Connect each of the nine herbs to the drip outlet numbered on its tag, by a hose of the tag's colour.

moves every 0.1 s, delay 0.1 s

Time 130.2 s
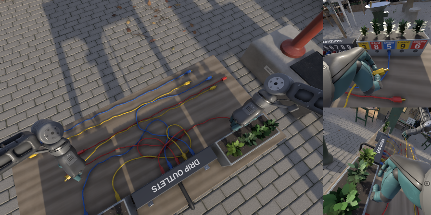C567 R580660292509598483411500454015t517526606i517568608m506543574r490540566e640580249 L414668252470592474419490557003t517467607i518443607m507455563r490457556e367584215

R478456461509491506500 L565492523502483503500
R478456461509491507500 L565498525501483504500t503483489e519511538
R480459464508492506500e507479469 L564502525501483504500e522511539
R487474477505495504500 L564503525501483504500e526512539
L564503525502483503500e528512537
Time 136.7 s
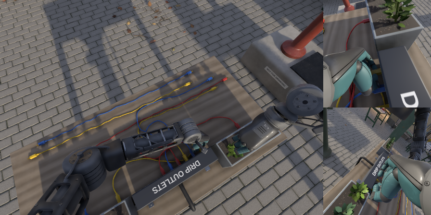C566 R568637274500600501419500441015t517526606i517568608m506543574r490540566e646565230 L543692278495589454426466442000t513463603i518441607m507455563r490456555e445623253

hold
L504501495500501499500
L498500505500500500500
L497500506
hold
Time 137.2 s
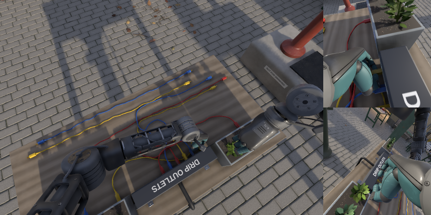C567 R568637273500600500419500441015t517526606i517568608m506543574r490540566e646565230 L542692279496588453426466442001t514464604i518442608m507455563r490456555e444623254

L498500504t506479487i505523484
Lt506477484i506525481
Lt504482489i504520487
Lt501493497i501508497
L498499504t500501500i500499500
L499495505t500503501i499497500
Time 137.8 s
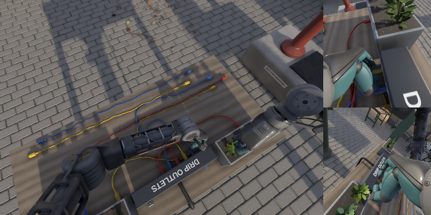C567 R568637273500600500419500441015t517526606i517568608m506543574r490540566e646565230 L542692279496589454426466442002t514465605i518441609m507455563r490456555e444623254

L498490507t500505501i499496499
L497478512500501499500t501510501i499492498m500501505r500502504
L490471513500503499500t502507501m500502507r500501505
L471472505500511498500t502503500i499496500m500502507r500501505
L451478493501519497500i500500501m500500506r500501505
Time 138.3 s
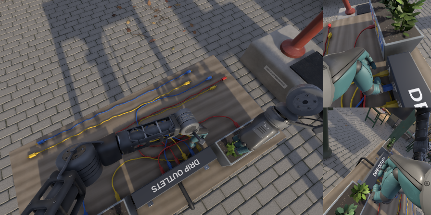C567 R568637273500600500419500441015t517526606i517568608m506543574r490540566e646565230 L540683284495589454424467444015t516474607i517432607m507456568r490458559e442620256

L438484485501524496500r500501505e443491495
L435486483500525496500t501500500i500501500m500500503r500502504e444489492
L436489483500525495500e447489488
L435492482499525495500
L434495481499526495500
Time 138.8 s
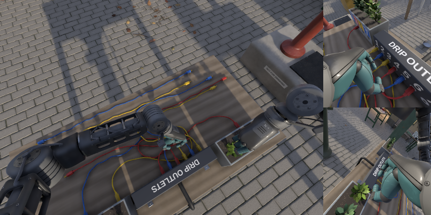C567 R568637273500600500419500441015t517526606i517568608m506543574r490540566e646565230 L508675277484591461406475479014t517474606i517432608m507457574r490460566e415615253

L434498482498526496500
L435500482498526496500
L435501482498526496500
L434501482497526496500
L434502483497526496500e470484479
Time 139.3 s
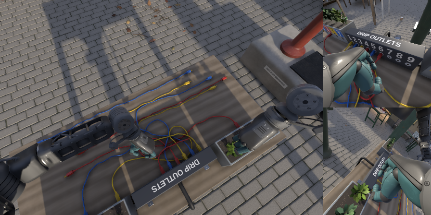C567 R568637273500600500419500441015t517526606i517568608m506543574r490540566e646565230 L474674268475592470405481523014t517474606i517432608m507457574r490460566e394610242

L434504483497526496500e473483480
L434505482497526496500
L434505482496525497500
L439505483496523497500
L460503489497515498500
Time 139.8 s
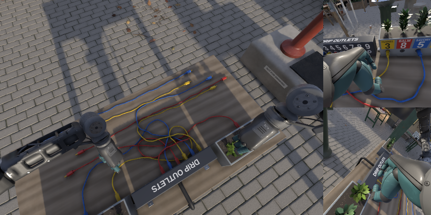C567 R568637273500600500419500441015t517526606i517568608m506543574r490540566e646565230 L441676260469592478423489563014t517474606i517432608m507457574r490460566e380603231

L484502496499507500500
hold
hold
B500500501
B507502510
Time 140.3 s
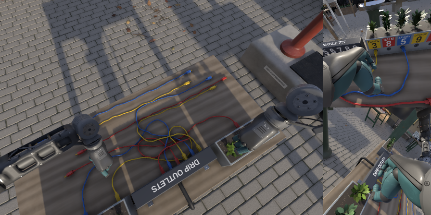C567 R568637273500600500419500441015t517526606i517568608m506543574r490540566e646565230 L434677258467592480430491571014t517474606i517432608m507457574r490460566e377601227

B518506526
B532511544
B543513558
B550513567
B552511568
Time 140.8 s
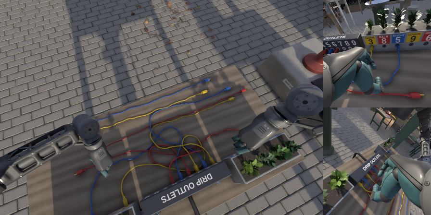C567 R568637273500600500419500441015t517526606i517568608m506543574r490540566e648565224 L433677258467592480430491571014t517474606i517432608m507457574r490460566e379601228

B548508564
B540504553
B528502538
B514501518
hold
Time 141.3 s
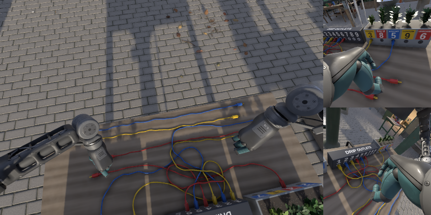C566 R568637274500600500419500441015t517526606i517568608m506543574r490540566e647565228 L434677258467592480430491571014t517474606i517432608m507457574r490460566e378601227

hold
hold
hold
hold
hold
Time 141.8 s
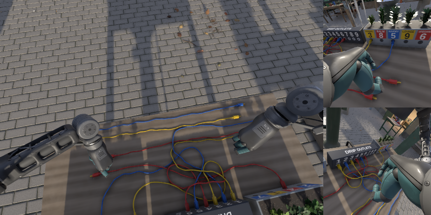C567 R568637273500600500419500441015t517526606i517568608m506543574r490540566e646565230 L434677258467592480430491571014t517474606i517432608m507457574r490460566e378601227

L501507498498509499500
L501514497497518498500
L502518497496523498500
L502518497496523498500
L501518497496523498500
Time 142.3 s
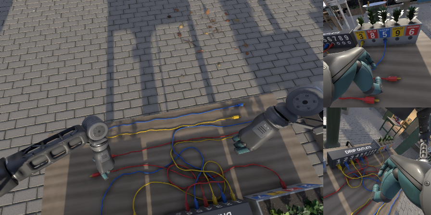C567 R568637273500600500419500441015t517526606i517568608m506543574r490540566e646565230 L434683257465592484449495586014t517474606i517432608m507457574r490460566e381604231

L501517497496521499500
L501511498497514500500
hold
hold
hold
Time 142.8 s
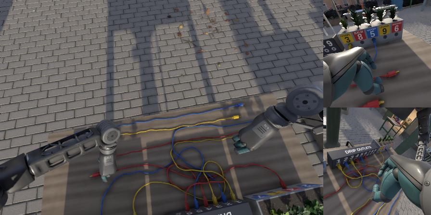C567 R568637273500600500419500441015t517526606i517568608m506543574r490540566e646565230 L434688256462592488472501596014t517474606i517432608m507457574r490460566e387608236

L490508494501501500500
L481516488501502499500
L477520485500503500500
L481520489
L489519494500501500500
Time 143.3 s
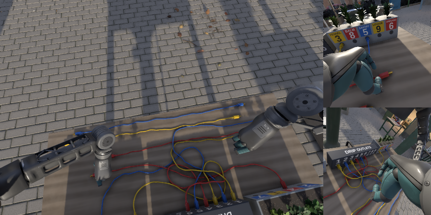C567 R568637273500600500419500441015t517526606i517568608m506543574r490540566e646565230 L427694252462592490475500597014t517474606i517432608m507457574r490460566e385608232

L494517497
L498512499
L500509500
Le501499503
hold
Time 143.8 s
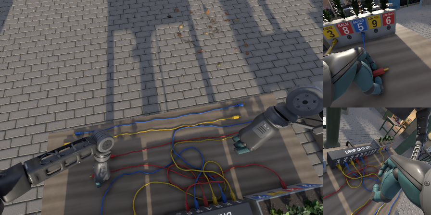C567 R568637273500600500419500441015t517526606i517568608m506543574r490540566e646565230 L425701251462592490475500597014t518474606i517432608m507457574r490460566e385610231

hold
hold
L499501500t500496501i501505500
hold
L500500499i501505500
Lt499497500i500505500
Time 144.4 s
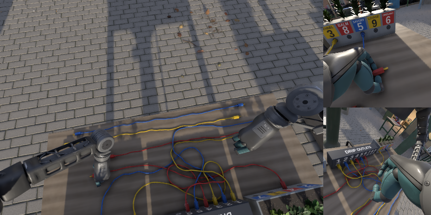C567 R568637273500600500419500441015t517526606i517568608m506543574r490540566e646565230 L425701251462592491475499597009t518471606i518437608m507457574r490460566e385609232

Li500505500
Lt499502500i500505500
Lt500497499i501504498
Lt501489495i502510494m500500497r500499498
Lt502482491i504515490r500500497
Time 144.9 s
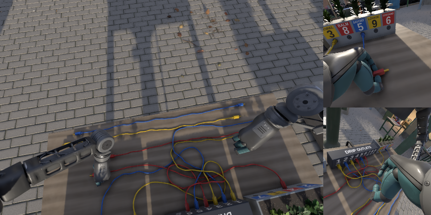C567 R568637273500600500419500441015t517526606i517568608m506543574r490540566e646565230 L425701251462592490475500597005t518469606i518442608m507457574r490460565e385609232

Lt502481491i504517490m500500497r500500497
R503503501500498500500 L501498500t502482491m500500497r500500497
R518517510497490497500 L502489500i503516491m500500497r500500497
R534532519495481494500 L502478498500497500500t501485492i503514492m500500497r500500497
R541540525494475493500 L496469492500487500500m500500497r500499497
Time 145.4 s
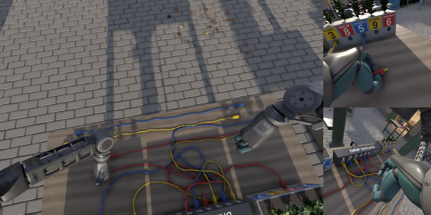C567 R573641276503600498425501434015t517526606i517568608m506543574r490540566e646566232 L425698251462592490475500597002t518467606i519442608m507457569r490460560e385609232

R543542525494474492500 L488465483500477500500t501490495i502511494m500500497r500499497
R543543524494474492500 L483468476500472500500t501492496i502509495m500500497
R543543524495474491500 L483473475500471500500t501490495i502511494m500500497r500499498
R544543525497474490500 L484480476500471500500t501488493i502512492m500499498
R544543524498474490500 L483487476500471500500t501486492i502514491r500499499
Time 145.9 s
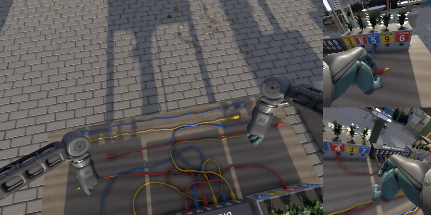C567 R595662288518598493461500408015t517526606i517568608m506543574r490540566e640579249 L420682241470592477438499578002t518467606i518442608m507457564r490458556e372598217

R544543523498473490500e483519524 L483494475499471499500t501485491i503515490m500499499r500499499
R543543523499473490500 L483498475499471499500t501486492i501514491m500499499
R544542525500473489500 L483501475500471500500t502491495i500510494
R541540522500475490500 L483504475500471500500t501493496i500508495
R526526514500484493500 L483508474500471500500
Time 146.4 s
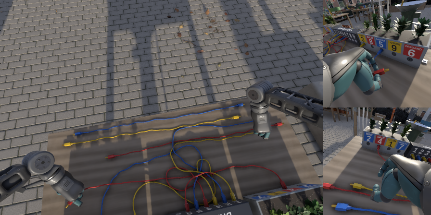C567 R619684300535594502506500400015t517526606i517568608m506543574r490540566e632589260 L411681228486593465407500537003t518467606i521442608m507455562r490457555e364586196

R511511506501493497500 L483510475500471500500
L484512476500472500500t502491495i501510494
L485514476501474500500t502489494i502512493
L489517477501480500500t502490495
L493518480500487500500t502492496i501510495
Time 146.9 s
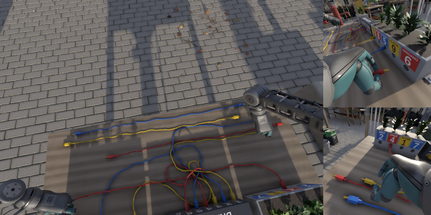C567 R623689302539592506516500401015t517526606i517568608m506543574r490540566e629593262 L404687215504593463401500490003t518466606i521442608m507455562r490457555e363574182

R500499500 L498513488500494500500t502493496i498509495
hold
hold
L500499500500500500500i501509495
Lt502491496i502510494
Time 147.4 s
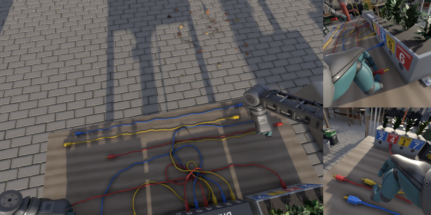C567 R623689302539592506516500401015t517526606i517568608m506543574r490540566e629592262 L403691211507593463402500482003t518466606i519442608m507455562r490457555e364573180

Lt502489494i502512492
L500502495501498500500t502493497i501509495
L502506486504494500500
L502507480504492501500t502491496i502510494
L502504480503494501500t502489494i502512492
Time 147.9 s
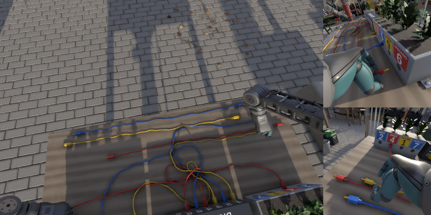C567 R623689302539592506516500401015t517526606i517568608m506543574r490540566e629592262 L404692207509594467403501477003t518467606i519442608m507455562r490457555e364572179

L502501485t501490495i501511493
L502500489t501493497i500509495
L502500490
L502500491
L501500493499500499500t502492496i502509494
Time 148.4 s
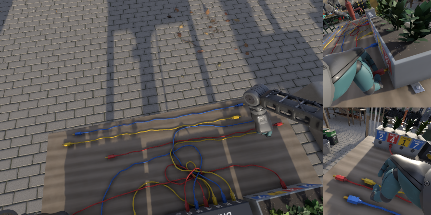C567 R623689302539592506516500401015t517526606i517568608m506543574r490540566e629592262 L404693201509595469404500474003t518467606i518442609m507455562r490457555e364568176

Lt502490495i502511493
L501500496t503488494i503513492
Lt503487493i503515491
Lt504485491i504516489
L501500494499498500500t504477485i504523482m500500501r500500501
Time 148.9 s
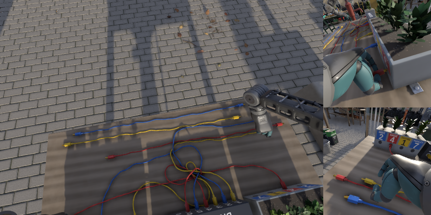C567 R623689303539592506516500401015t517526606i517568608m506543574r490540566e629592262 L405693200510594468404501474003t518467606i519442608m507455562r490457555e364568176

L500499491499495500500t505475483i506524480
L501499489499494500500t505474483i507526480
L502499487499495499500
L503500485498495499500i507526479
L504501479497494499500
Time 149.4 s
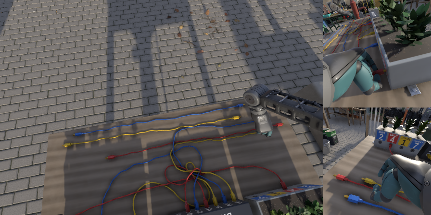C566 R623689303539592506516500401015t517526606i517568608m506543574r490540566e629593261 L404693199512594469406501467002t517466606i518441609m507455563r490457556e364567175

L504500477496494499500
L504500478497496499500t506475483m500500499
L502500482498498499500
L502502483498499499500
hold
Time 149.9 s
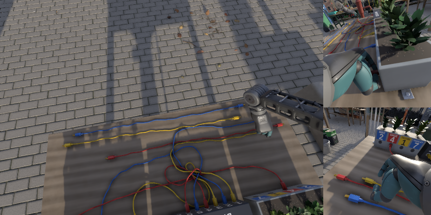C566 R623689303539592506516500401015t517526606i517568608m506543574r490540566e629593261 L405693195515593468408501461001t513463604i518439609m507455562r490457556e365565174

L503503486498499499500
L504503485498498500500
L504502485
L504501485
hold
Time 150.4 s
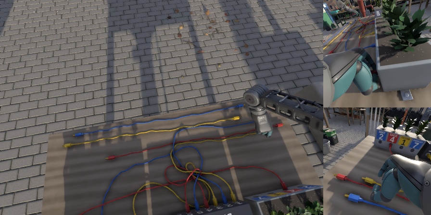C566 R623689303539592507516500401015t517526606i517568608m506543574r490540566e629593261 L405693195515593467409500458001t513463604i518439609m507455562r490457556e365565174

L504501485
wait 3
R510513490506499501500 L501501496499500499500
R518524486511499502500 L499500505500500499500
R518528486509499502500 L499500506
R510523496 L499500506
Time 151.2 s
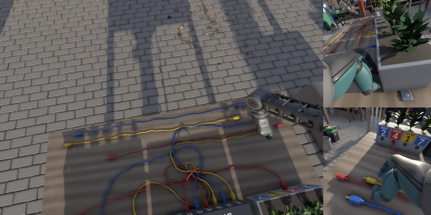C567 R627693301537592514516508402015t517526606i517568608m506543574r490540566e632592259 L405692196516593467409501459001t514464605i518439609m507455562r490457556e365566174

R503517502
R501512501501500500500
L499500504
hold
R500501502
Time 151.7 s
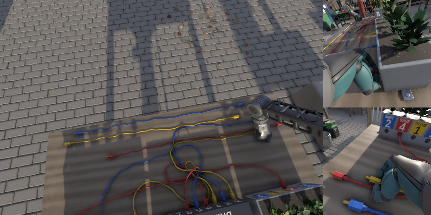C567 R629701300537591517517512402014t517526606i517567607m506543574r490540566e631594258 L404692196516593467409501459002t515464605i518439609m507455562r490457556e365566175

Ri500501502 L499500504500499501500
hold
hold
R501500502t501505500i500496501 Lt504481488i505523485
L499500503t501493497i501509496
Ri500496501 L500500502t500501500i500499500
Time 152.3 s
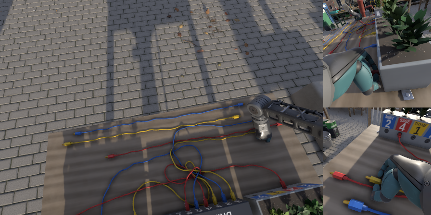C567 R629701300537591517517512402011t517528606i518565607m506543574r490540566e631594258 L404692196515593467409500459002t515464605i518440609m507455562r490457556e365566175

R499500501t500502500i500495500 Lt500503500i500497500
L499501501t500505500i500494500
Rt500502500i501495500 Lt501510501i499492499m500501505r500502504
Rt500503500i500498500 Lt502506501i499493498m500502507r500503506
Rt500502499i500497499 Li500498499m500501508r500502506
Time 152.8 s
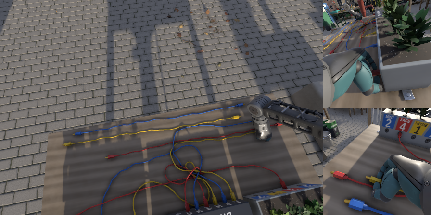C567 R629701300536591518517512402005t517532607i518560608m506543574r490540566e631594258 L404692196515593467409500458014t515473606i517432609m507456565r490459559e365566174

Rt501509495i502490494m500500498r500500498 Li500501499m500500506r500500505
Rt502516491i503484490m500500497r500500497 Li500502500m499500505r500500504
R499498500t502517490i503484490m500500497r500500497 L500498501
R498488499t502519490i503484491m500500497r500500497 L498491504e502495492
R495478497500503500500t502515492i501487494m500500497r500500497 L497482508e503487491
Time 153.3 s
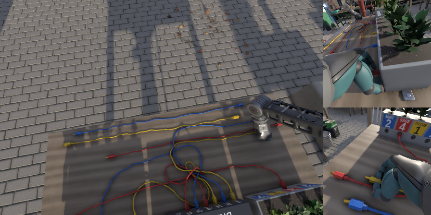C567 R629700300536591518517512402003t518533607i520558607m506544571r490540563e631594258 L404692197515593467409500458014t517474606i517432608m506457574r490460566e365565174

R492470488499511500500t501510494i501491496m500500497r500500497 L498472517501501500500e504483490
R490466479498520500500t501509495i502493497m500500497r500501497 L500467525501503500500
R489467473497526501500t501510494i502492496m500500497r500501497 L507468541504507501500
R490470472497528501500t501512493i501490495m500500497 L514471552505510501500
R490476472497528501500t501514492i501488493m500500497r500501498 L519471558506512502500
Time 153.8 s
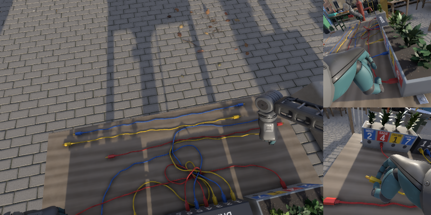C567 R624685291539592505488510401003t518533607i520558607m506544566r490541558e637586253 L405677210512595470407501464014t517474606i517432608m506457574r490460566e366559170

R490483472498528501500t501515491i502487493m500501498 L519471558507513502500
R490491471498528501500t502517489i503485491r500501499 L521469556507514502500
R490496471498528502500t502519488i503484490m500501499r500501499 L523468554508514501500
R490499472498528502500 L526466553508515501500
R491502472498527502500t502518489 L528465550508515500500
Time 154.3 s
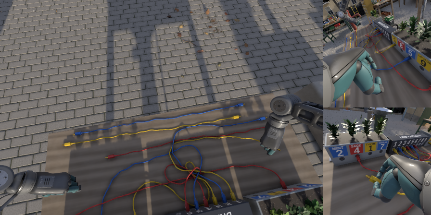C567 R619678275534592483443507418003t518533607i519557607m506545563r490543556e642579244 L416661239503598480401501487014t517474606i517432608m506457574r490460566e364566178

R491505471498527502500t502516490i503485491 L530463547509516500500
R491509471499527502500t501517490 L533461542510517500500
R491511472499526503500t501515491i503486492 L536458538511518499500
R493513475499525503500t501514492i502488493 L535460532510518499500
R493514476499523502500t501516491i503486492 L523474520506512499500
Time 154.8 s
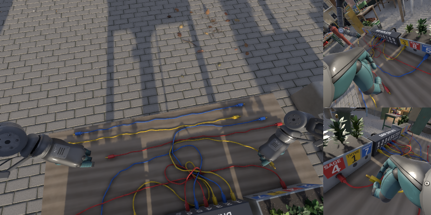C567 R614682260520593467412502453003t518533607i518557607m506545563r490543555e645572236 L433641262500600497401500517014t517474606i517432608m506457574r490460566e363579195

R493515476500522502500t501516490i503485491 L509490508
R495517476500516502500t501517489
R499518479500510501500t502518489i504484490
R500512489
R500505496500502500500t501514492i503487493
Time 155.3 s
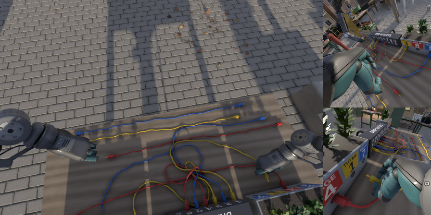C567 R611690249508593463402500481003t518533607i518557607m506545563r490543555e646570233 L437636266500600500403500524014t517474606i517432608m506457574r490460566e364582202

Rt501513493i503489494
Rt500511494i502490494
Rt500508495i501492495
hold
hold
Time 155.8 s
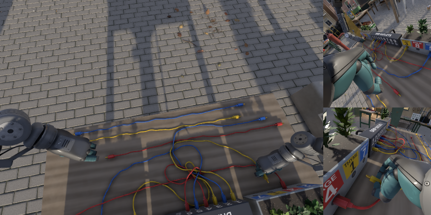C567 R611691248507593463402500482003t517534606i519558608m506545563r490543555e646570233 L437637266500600500403500524014t517474606i517432608m506457574r490460566e364582202

R502505492503500501500t501507496
R503510484506500502500
R504509480505500501500
R503504483503500501500
R503501488
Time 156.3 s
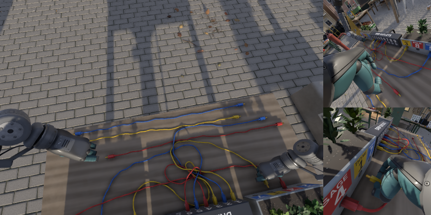C567 R612694243506595468402500481003t518534606i519558608m506545563r490543555e646569232 L437637266500600500403500524014t517474606i517432608m506457574r490460566e364582202

R503500490
R502500491499500500500
R501500492
R500500495
Rt501509495i501489493
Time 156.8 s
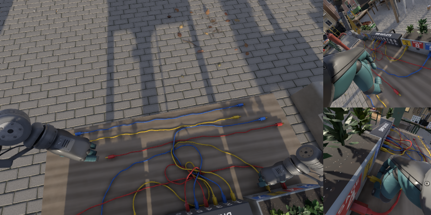C567 R613694239505595469402499482003t517534606i519558608m506545563r490543555e646567230 L437637266500600500403500524014t517474606i517432608m506457574r490460566e364582202

R501500496t502511495i502487492
Rt503512494i503486491
R501500496t503517491i504482488r500500501
R502498493499503500500t505524484i506476481
R504495490499506500500t504525483i505475480e502494490
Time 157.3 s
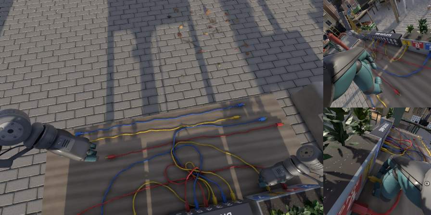C567 R613694238505595468402499482003t517534606i519558608m506545563r490543556e646567230 L437636266500600500403500524014t517474606i517432608m506457574r490460566e364582202

R504495488498506500500t505527482i506474479e501494491 Le499496500
R503498487498505500500
R505499484497505500500
R506499480497507500500
R506500479
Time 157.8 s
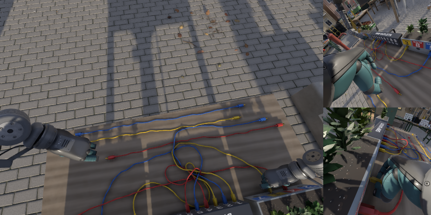C566 R614692236502594467400499492002t514535606i518559609m506545563r490543556e647565227 L437636266500600500403500524014t517474606i517432608m506457574r490460566e364581201

R506501481497503500500
R506500484
R506499486498501500500
R505498485498501499500
R504498484
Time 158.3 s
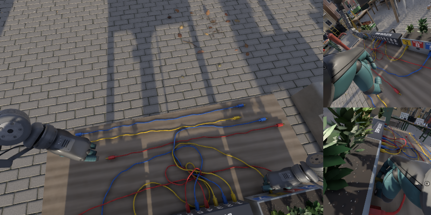C566 R615692234500594466400499496001t512537605i518560610m506545563r490543556e647564227 L437636266500600500403500524014t517474606i517432608m506457574r490460566e364581201

R503499484498501500500
R503501483498501500500
hold
hold
R501500495499500500500
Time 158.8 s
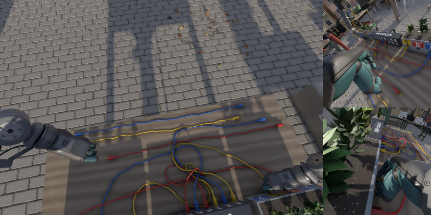C566 R615692234500594466400500498001t512537605i518560610m506545563r490543556e647564226 L437636266500600500403500524014t517474606i517432608m506457574r490460566e364581201

R499500506500499500500
R499500507
R499499506
hold
R499499504
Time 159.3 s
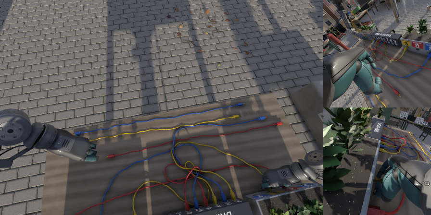C567 R615692236501594465400500497001t514536606i519560610m506545563r490543556e646565227 L437636265500600500403500524014t517474606i517432608m506457574r490460566e364581202

Rt505519487i504478484
R499499504t502507497i501491496
Rt500499500i500501500
R500497503t500497501i500503500
R500493504t500495500i500506499
R500483507t501491500i499509498m500499505r500498504
R500473514500498500500t502493500i499506499m500499506r500499505
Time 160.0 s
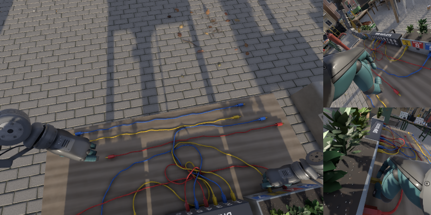C567 R614690237501594466400500497008t515532606i519564609m506545563r490543556e646564227 L437636266500600500403500524014t517474606i517432608m506457574r490460566e364581202

R500471530500491500500i499502499m500500506r500499505
R499475544500483500500m500500506r500499505
R499481555499477500500t501500500m500500505r500499505
R499486558499474499500
R500489557499472499500m500500502
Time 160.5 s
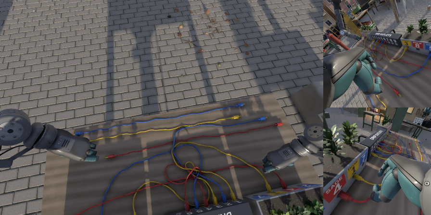C567 R615677256509594467404499472015t517526606i517568608m506544573r490540565e646563228 L437636266500600500403500524014t517474606i517432608m506457574r490460566e364581202

R500491554499472499500
R501493550499472499500
R502496547500472499500
R502498543500471499500
R503500541500471498500
